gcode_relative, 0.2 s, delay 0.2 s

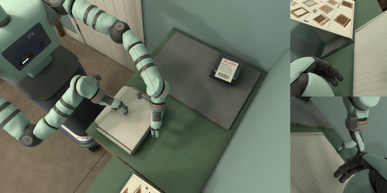R 510 40 81, 19 4 -98, 96 20 19, 40, tips 13 14 105, 18 67 105, 3 67 105. L 681 62 50, 6 -8 -99, -57 82 -10, 43, tips 12 -11 105, 18 -67 105, 3 -67 105. Base. Camera 836 -151 925, -29 33 -90, 81 58 -5

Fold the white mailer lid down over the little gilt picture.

T1 G91 G1 X-5.9 Y0.3 Z-1.9 A-0.5 B2.4 C0.0 S45.1
T2 G91 G1 X0.0 Y0.0 Z0.0 A0.0 B0.0 C0.0 S44.3
T2 M100 (thumb) 0.9 0.0 -0.2
